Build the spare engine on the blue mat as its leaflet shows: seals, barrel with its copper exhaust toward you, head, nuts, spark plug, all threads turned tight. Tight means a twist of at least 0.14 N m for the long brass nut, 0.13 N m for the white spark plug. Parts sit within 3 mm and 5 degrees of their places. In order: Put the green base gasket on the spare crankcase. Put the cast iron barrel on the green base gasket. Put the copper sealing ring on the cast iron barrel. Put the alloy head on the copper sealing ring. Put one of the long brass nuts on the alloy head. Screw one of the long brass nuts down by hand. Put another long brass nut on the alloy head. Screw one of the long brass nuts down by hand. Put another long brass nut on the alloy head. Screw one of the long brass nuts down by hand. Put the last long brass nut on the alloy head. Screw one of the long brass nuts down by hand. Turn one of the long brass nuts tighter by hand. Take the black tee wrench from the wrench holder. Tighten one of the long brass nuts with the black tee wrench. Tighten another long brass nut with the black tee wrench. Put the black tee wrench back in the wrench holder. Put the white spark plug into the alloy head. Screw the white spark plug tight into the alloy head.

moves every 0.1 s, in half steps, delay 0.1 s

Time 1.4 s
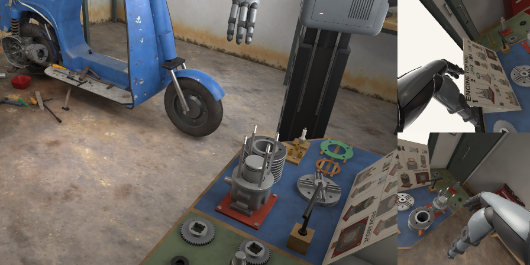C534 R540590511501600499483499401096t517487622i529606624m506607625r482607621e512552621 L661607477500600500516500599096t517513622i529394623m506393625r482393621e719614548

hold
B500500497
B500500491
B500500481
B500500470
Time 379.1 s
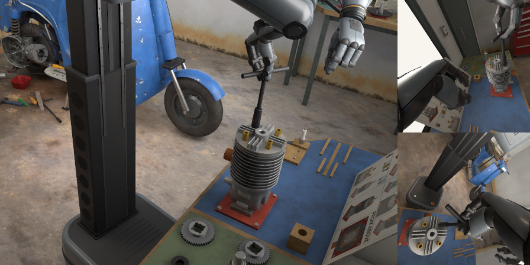C534 R546597461525597494458516589000t516538623i524551624m506554624r487557620e470518423 L597604496474596485495514599008t517470623i525437625m506456575r487460566e571533600

R500496503500538500500
R498496504500536500500
R500496503500538500500
R500498503500538500500
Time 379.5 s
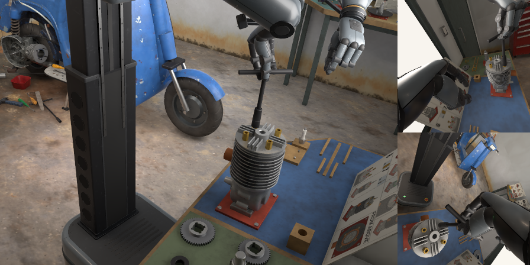C534 R546597462522597487486516598000t516538623i524551624m506554624r487557620e466516421 L598604495474596485495514599008t517470623i525437625m506456575r487460566e571533600

R500498503500538500500
R498498504500538500500
R500498503500538500500
R500498503500536500500
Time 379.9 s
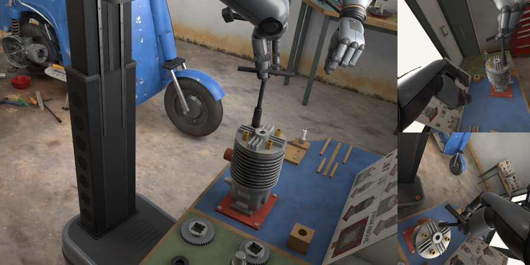C534 R546597462517597481515516598000t516538623i524551624m506554624r487557620e463512421 L597604496474596485495514599008t517470623i525437625m506456575r487460566e571533600

R500498503500536500500
R500498503500538500500
R500498503500538500500t501526488r500498500
R500498503500530500500
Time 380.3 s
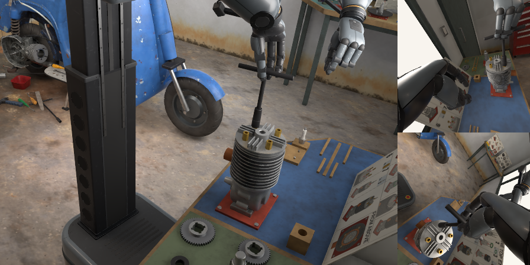C534 R546597462511597477542516589000t516538623i524551624m506554624r487557620e462507422 L597604496474596485495514599008t517470623i525437625m506456575r487460566e571533600

hold
R500498500r500496499
hold
hold
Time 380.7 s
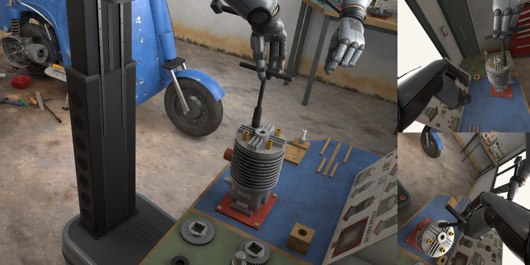C534 R546597462510597477547516587000t516538623i524551624m506554624r487557620e462506423 L598604496474596485495514599008t517470623i525437625m506456575r487460566e571533600

hold
R500498503e511478514
Re515462524
Re516458528
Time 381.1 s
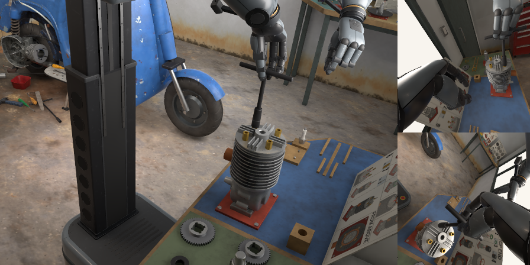C534 R546597463510597477547516587000t516538623i524551624m506554624r487557620e463501425 L597604495475596485495514599008t517470623i525437625m506456575r487460566e571533600

R498498501e514460529
Re514464529
R498498501498500501500e514466529
R498500501e514468529
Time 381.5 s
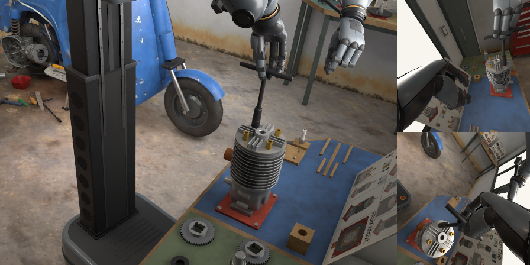C534 R546597463510597476547517587000t517538623i524551624m506554624r487557620e467493432 L597604496474596485495514599008t517470623i525437625m506456575r487460566e571533600

R498500501e513472528
Re513472528
Re513474530
Re514474532
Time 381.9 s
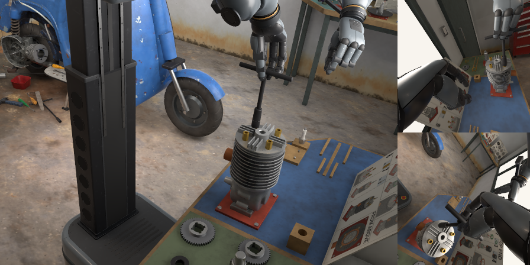C534 R546597462510597476547517587000t517538623i524551624m506554624r487556620e470488438 L598604496474596485495514599008t517470623i525437625m506456575r487460566e571533600

R498498501500502500500e513478530
R498500501500512500500t502526488m500487493r500496498e506484521
R498500501500522500500
R500498503500528500500
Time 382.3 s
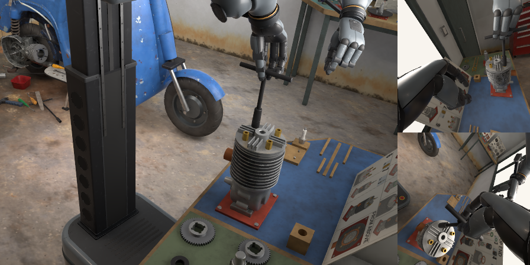C534 R546597463508597475554516582000t517538623i524551624m506554624r487556620e471484442 L598604496474596485495514599008t517470623i525437625m506456575r487460566e571533600

R500500503500530500500
R501500502498530501500
R500500503498530501500
R500500503500530500500
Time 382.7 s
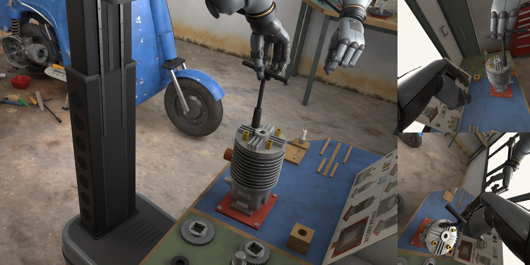C534 R547597463502596474572517568000t517538623i524551624m506554624r487556620e471483444 L597604496475596485495514599008t517470623i525437625m506456575r487460566e571533600

R501500502500530500500
R500500500500530500500
R498500501500530500500
R500500503500528500500
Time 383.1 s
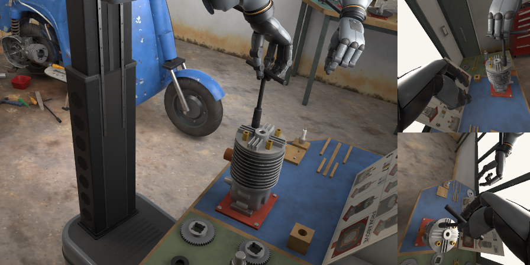C534 R547597463496597474585516550000t517538623i524551624m506554624r487557620e471482445 L598604496474596485495514599008t517470623i525437625m506456575r487460566e571533600

R500500503500528500500
R498500501498522501500
R498500501498514501500
R498500501500510500500
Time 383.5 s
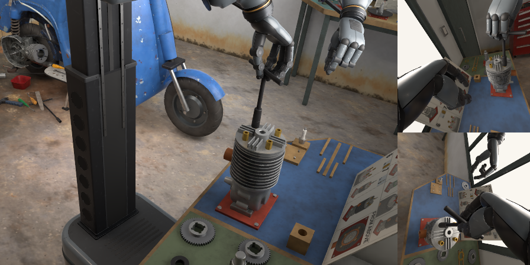C534 R547597463492596474592517536000t516537623i524550624m506554624r486558620e472481447 L598604496474596485495514599008t517470623i525437625m506456575r487460566e571533600

R498500501500510500500
R498500501500512500500i499490495
R497500502500512500500
R497500502500510500500
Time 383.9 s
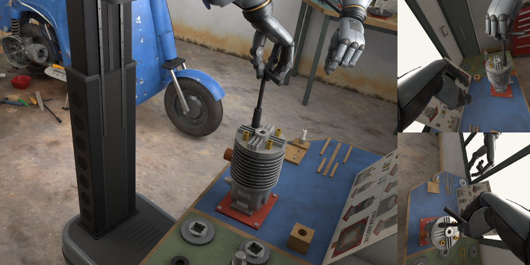C534 R547597463491596475595516528000t516537623i524550624m506554624r486558620e472481447 L598604496474596485495514599008t517470623i525437625m506456575r487460566e571533600

R498500501501510502500
R498500501501510502500
R497500502500512500500
R498498501500498500500
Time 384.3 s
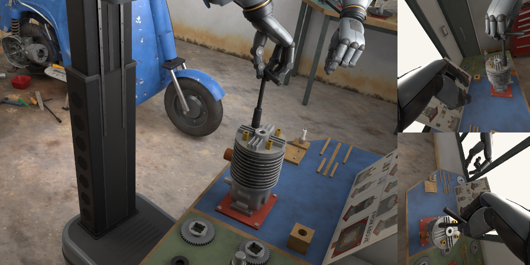C534 R547597463489597476596516521000t516537623i524550624m506554624r486559621e473481448 L598604496474596485495514599008t517470623i525437625m506456575r487460566e571533600

hold
hold
hold
hold
R498498501500506500500
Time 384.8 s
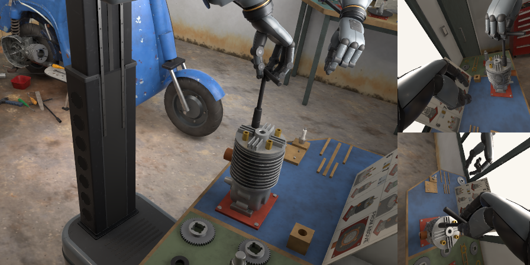C534 R548597463490597476596516525000t516537623i524550624m506554624r486559621e473481448 L598604495474596485495514599008t517470623i525437625m506456575r487460566e571533600

R498498501500512500500
R498498501500514500500
R498498501498516501500
R498498501498516501500e504500505
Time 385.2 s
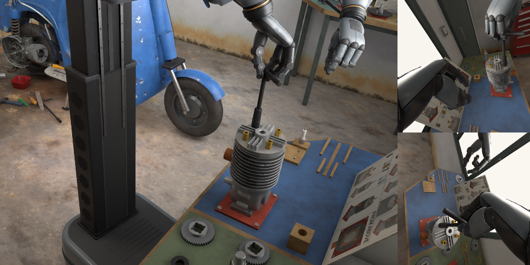C534 R548597463489597477597516518000t516537623i524550624m506554624r486560621e474480449 L598604495474596485495514599008t517470623i525437625m506456575r487460566e571533600

R498498501498514501500
R498498501500512500500t504527488i499491496m500487493r500492497
R498498501500508500500
R498498501500506500500e502502499
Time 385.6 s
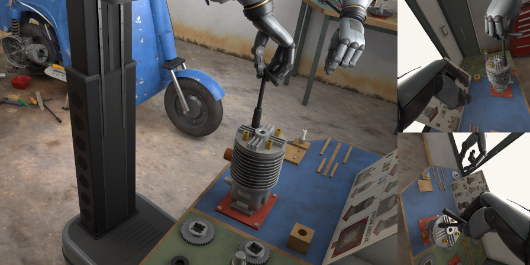C534 R548597463487597478598516509000t516537623i524550623m506554624r486560621e474481449 L598604495474596485495514599008t517470623i525437625m506456575r487460566e571533600

R498498501498506501500e502502499
R498498501498506501500e501500502
R498498501500508500500e502498503
R498498501500508500500e502498503
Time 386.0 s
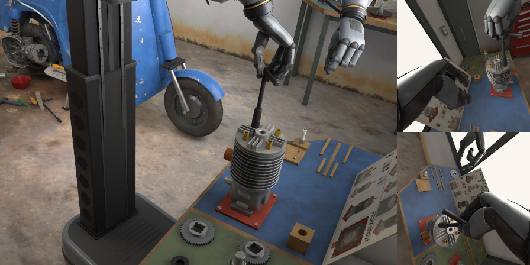C534 R548597463486597478599516506000t515537623i524550623m506554624r486560621e474482448 L598604496474596485495514599008t517470623i525437625m506456575r487460566e571533600

R498498501500506500500e502500503
R498498501500506500500e502500503
R498498501498506501500e502500503
R498498501498506501500t505527488r501491496
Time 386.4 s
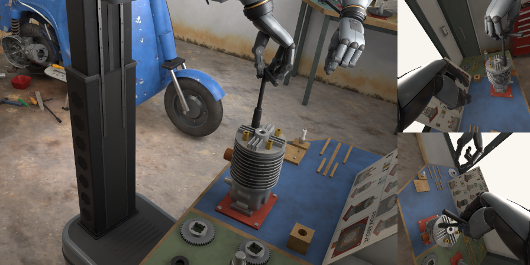C534 R548597463485597479599515503000t515537623i524550623m506554624r486560621e474482447 L598604495474596485495514599008t517470623i525437625m506456575r487460566e571533600

R498498501500508500500
R498498501500512500500e503502500
R498498501498514501500e503504498
R498498501498512501500
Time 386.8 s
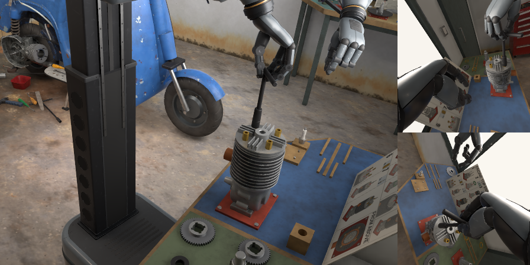C534 R548597463484597480599515497000t516537623i524550623m506554624r486561621e474483446 L598604495474596485495514599008t517470623i525437625m506456575r487460566e571533600

R498498501500500500500
R498498501500496500500t506528488i500493497m500488494
hold
R498498501
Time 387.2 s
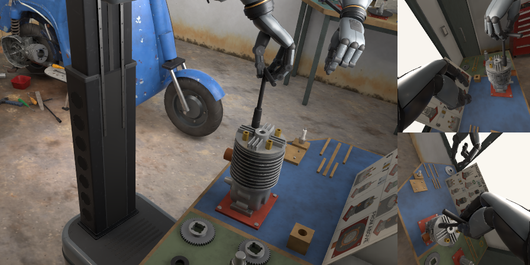C534 R548597463485597480599515497000t516537623i524550623m506554624r486560621e474483445 L597604495475596485495514599008t517470623i525437625m506456575r487460566e571533600

hold
hold
R498498501500490500500
R496498501500474500500e485510476
R496498501498466501500e479518466
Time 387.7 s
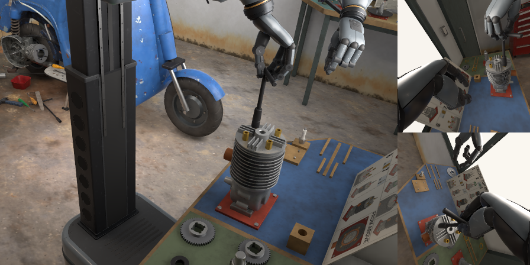C534 R548597463486597479599515507000t517537623i524550624m506554624r486559620e472484443 L598604496474596485495514599008t517470623i525437625m506456575r487460566e571533600

R496498498498468501500
R497494500500478500500t504526488i499490496e486508481
R498490501
R501484502e490498493
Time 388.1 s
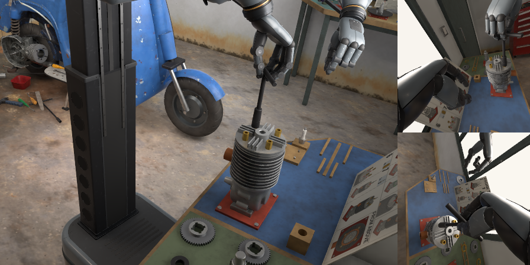C534 R547597463490597477596516524000t518538623i524552624m506554624r487556619e469487438 L598604495475596485495514599008t517470623i525437625m506456575r487460566e571533600

R500478500
R498474501
R498470501e486488501
R500454500499504498500e476484498
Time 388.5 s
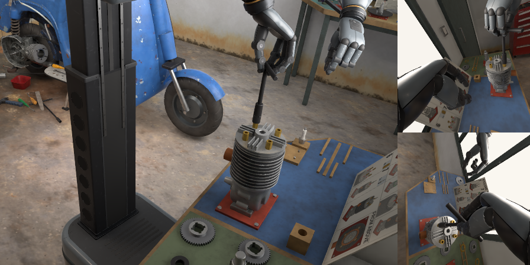C534 R548592463490597476596516523000t519538623i524552624m506553624r487554619e466485438 L597604496474596485495514599008t517470623i525437625m506456575r487460566e571533600

R499442498500508500500e474470515
R504444495498510501500e481466524
R508458491498512501500t501526489i499488495r500498499e490474520
R517478480500514500500e501490512
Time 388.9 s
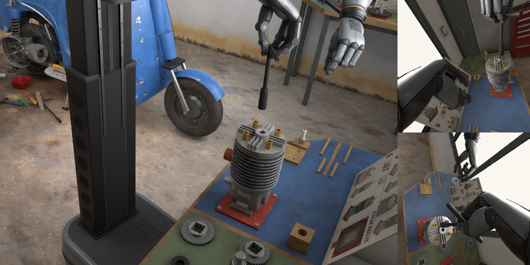C534 R548581462488597477597516516000t519538623i524552624m506553624r487554618e462479441 L597604496475596485495514599008t517470623i525437625m506456575r487460566e571533600

R525500466500514500500e514506502
R537518450500514500500e528520497
R546530435500516500500e538530494
R550536430500518500500e538544484
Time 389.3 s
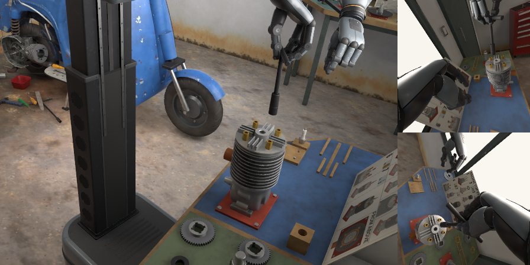C534 R556584452486597479599516505000t518538623i524552624m506553624r487555619e467482441 L597604496475596485495514599008t517470623i525437625m506456575r487460566e571533600

R550536430500520500500e534558472
R550536430500520500500e534558479
R550536430499518498500e538552491
R550538430499518498500t500526488r500498500e540552497
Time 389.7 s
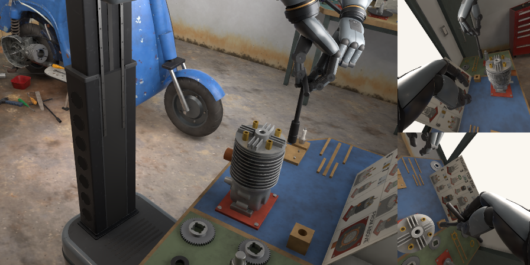C534 R567592436482597482598516491000t518538623i524552624m506553624r487555619e475495437 L597604495475596485495514599008t517470623i525437625m506456575r487460566e571533600

R550540433499520498500e543558500
R546550438500522500500e542564503
R539562446500522500500e542570506
R530574457497522500500e541572512
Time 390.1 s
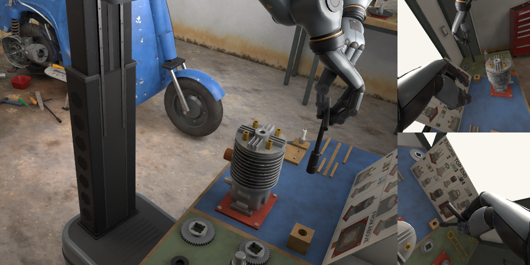C534 R577603423479597485595517475000t518538623i524552624m506554624r487555619e485509437 L598604496475596485495514599008t517470623i525437625m506456575r487460566e571533600

R520584470497522500500e536574515
R511590484499520498500e525582506
R502592493499520498500
R499588498499518498500
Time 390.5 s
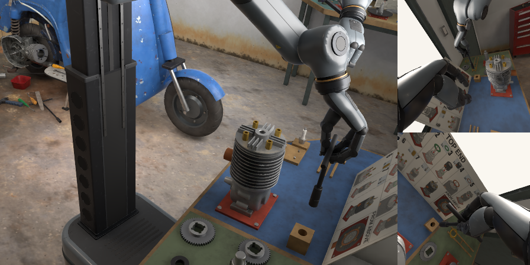C534 R580622419476597489590517460000t518538623i524552624m506554624r487555619e491526440 L598604496475596485495514599008t517470623i525437625m506456575r487460566e571533600

R500582500499516498500
R498568501499512498500e504568509
R498552501499506498500
R499536498499504498500
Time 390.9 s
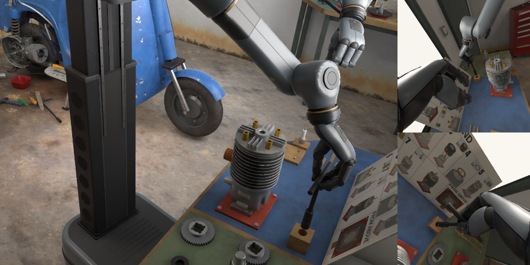C534 R580638418476597491586517453000t518538623i524552624m506554624r487555620e493541442 L598604496474596485495514599008t517470623i525437625m506456575r487460566e571533600

R498524501
R498510501
hold
R500498500
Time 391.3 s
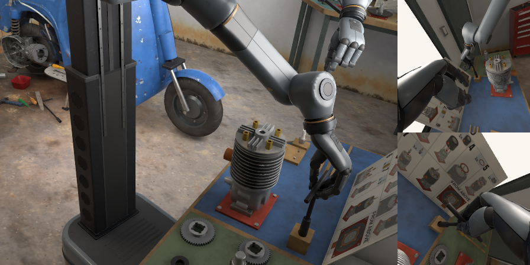C534 R580641418476597490586516452000t518538623i524552624m506554624r487555620e493544444 L598604496475596485495514599008t517470623i525437625m506456575r487460566e571533600

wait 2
R500496500t499526487m500488493r500497499
R500494500500498500500
R504492502502494503500
R507494502504492505500
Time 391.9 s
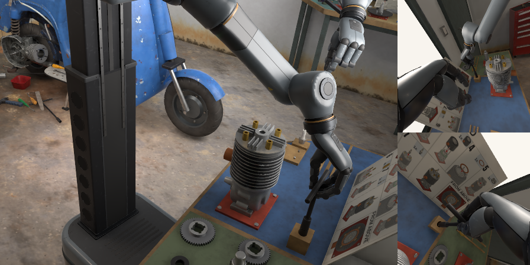C534 R581640418476597491587517454000t517538623i524552624m506554624r487555620e493544444 L597604495475596485495514599008t517470623i525437625m506456575r487460566e571533600

R505498504504494505500
R501500502501496502500
R500502500
hold
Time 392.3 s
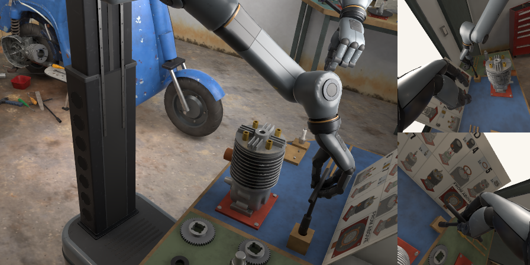C534 R581641419474596491588520457000t517538623i524551624m506554624r487555620e493546445 L598604496474596485495514599008t517470623i525437625m506456575r487460566e571533600

hold
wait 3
R502498499
hold
hold
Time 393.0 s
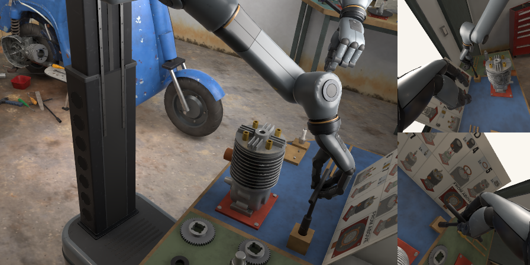C534 R582641419474596491588520457000t517538623i524551624m506554624r487555620e493546445 L598604496474596485495514599008t517470623i525437625m506456575r487460566e571533600

hold
R500500500
R500502500e496512498
R498502501e496514495
R497502500
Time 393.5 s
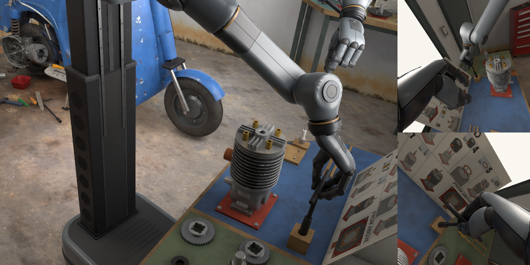C534 R582641419474596491588520457000t517538623i524551624m506553624r487555620e493548445 L598604496475596485495514599008t517470623i525437625m506456575r487460566e571533600

R498506501
R500498500
hold
hold
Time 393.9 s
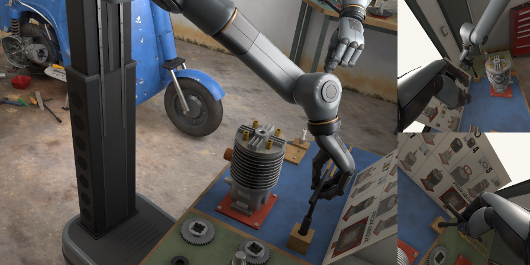C534 R581641419474596491588520457000t517538623i524551624m506553624r487555620e493548445 L597604496475596485495514599008t517470623i525437625m506456575r487460566e571533600

hold
hold
hold
hold
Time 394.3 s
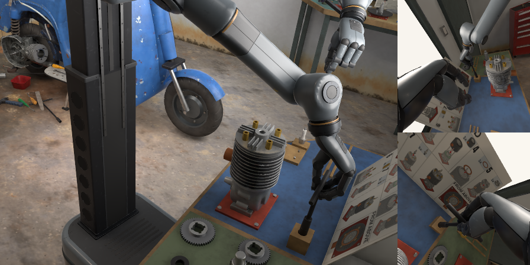C534 R582641419474596491588520457000t517538623i524551624m506553624r487555620e493548445 L597604495474596485495514599008t517470623i525437625m506456575r487460566e571533600

R498496501
hold
R498498501
hold
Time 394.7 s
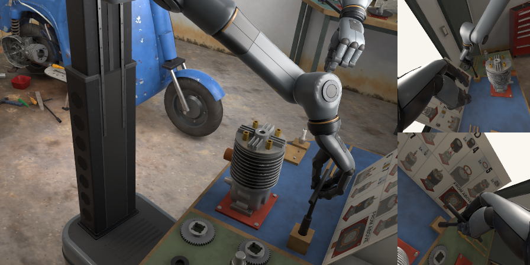C534 R582641419474596491588520457000t517538623i524551624m506553624r487555620e492547444 L598604495474596485495514599008t517470623i525437625m506456575r487460566e571533600

hold
R500500500
R500502500
hold
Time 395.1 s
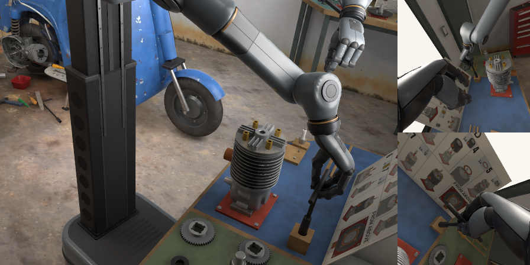C534 R581641419474596491588520457000t517538623i524551624m506553624r487555620e493548445 L597604496475596485495514599008t517470623i525437625m506456575r487460566e571533600

R500502500t499526488i499488494
R498504501
R498506501
R500506500
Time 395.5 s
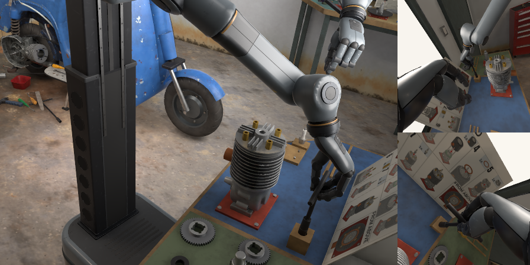C534 R581642419474596491588520457000t517538623i524552624m506553624r487555620e493549445 L598604496474596485495514599008t517470623i525437625m506456575r487460566e571533600

R500508500
R498510501
R498510501
R498508501
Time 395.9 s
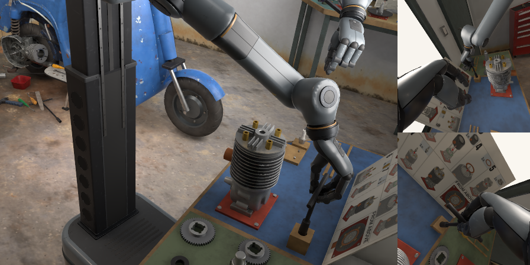C534 R581645419474596491588520457000t517538623i524552624m506553624r487555620e493552446 L598604496474596485495514599008t517470623i525437625m506456575r487460566e571533600

R498508501
R500510500
R500510500
R498510501
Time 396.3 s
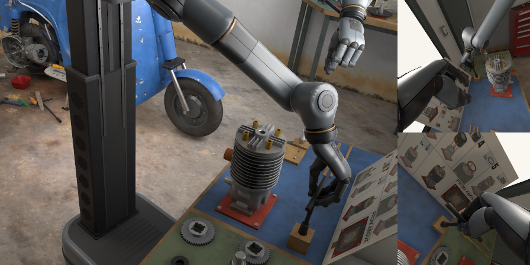C534 R581647419474596491588520457000t517538623i524552624m506554624r487555620e493554448 L597604496475596485495514599008t517470623i525437625m506456575r487460566e571533600

R498510501
R498510501
R498510501
R500508500
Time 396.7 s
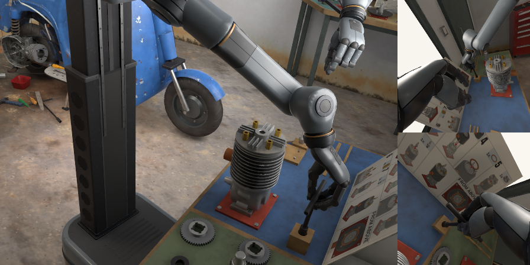C534 R581650419474596491588519457000t517538623i524552624m506554624r487555620e493557450 L598604496475596485495514599008t517470623i525437625m506456575r487460566e571533600

R500508500
R497506500
R498504501
R500504500
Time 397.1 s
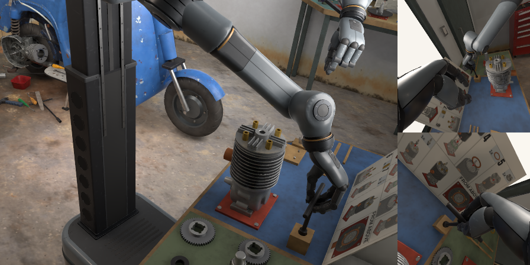C534 R581652419474596491588519457000t517538623i524552624m506554624r487555620e493559452 L598604496474596485495514599008t517470623i525437625m506456575r487460566e571533600

hold
R498502501
hold
R498502501
